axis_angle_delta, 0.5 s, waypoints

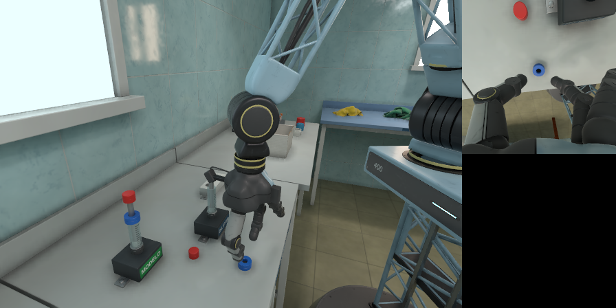R 554 99 71, 0 0 -100, -58 -82 1, 47, tips 0 -36 176, 30 123 158, 0 34 178, -30 124 157. Camera 620 523 440, -6 -93 -36, -100 6 1

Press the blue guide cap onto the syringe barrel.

position: 0.1 -0.2 -2.4; rotation: 0.31 -0.03 -0.95 0.1; gripper: 4.7; thumb: 0.0 -0.1 0.0; index: 0.0 0.2 -0.1; middle: 0.0 -0.1 0.0; ring: 0.0 0.0 0.0
